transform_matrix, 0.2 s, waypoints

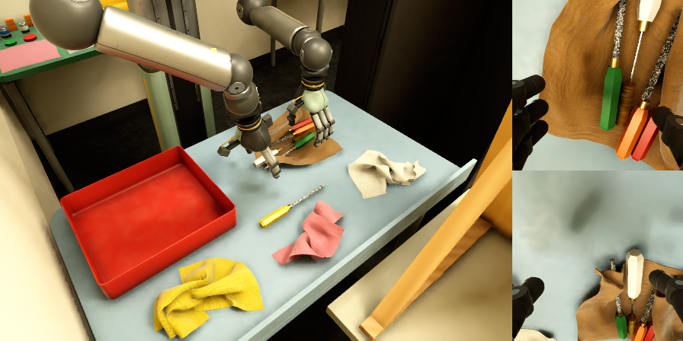R 430 -31 76, -4 25 -97, -100 -2 4, 95, tips 0 -58 145, 23 102 129, 0 54 147, -23 102 129. L 406 156 74, 0 -1 -100, -99 -12 0, 94, tips 0 60 146, 23 -54 147, 0 -52 147, -23 -54 147. Base. Camera 974 -440 714, -58 41 -70, 60 80 -2
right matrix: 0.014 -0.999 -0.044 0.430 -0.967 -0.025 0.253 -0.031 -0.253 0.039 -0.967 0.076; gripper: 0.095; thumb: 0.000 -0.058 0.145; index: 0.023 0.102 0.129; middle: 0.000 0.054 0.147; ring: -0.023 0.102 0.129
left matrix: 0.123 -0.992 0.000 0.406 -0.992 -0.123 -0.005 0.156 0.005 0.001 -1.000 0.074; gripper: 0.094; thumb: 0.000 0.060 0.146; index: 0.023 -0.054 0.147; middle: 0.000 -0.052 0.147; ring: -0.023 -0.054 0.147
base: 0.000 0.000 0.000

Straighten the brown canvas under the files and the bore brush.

right matrix: 0.021 -0.996 -0.083 0.431 -0.964 -0.042 0.261 -0.028 -0.263 0.075 -0.962 0.075; gripper: 0.080; thumb: 0.000 -0.052 0.145; middle: 0.000 0.044 0.147
left matrix: 0.123 -0.992 -0.002 0.406 -0.992 -0.123 -0.014 0.153 0.014 0.004 -1.000 0.072; gripper: 0.078; thumb: 0.000 0.053 0.145; index: 0.023 -0.043 0.147; middle: 0.000 -0.041 0.147; ring: -0.023 -0.043 0.147
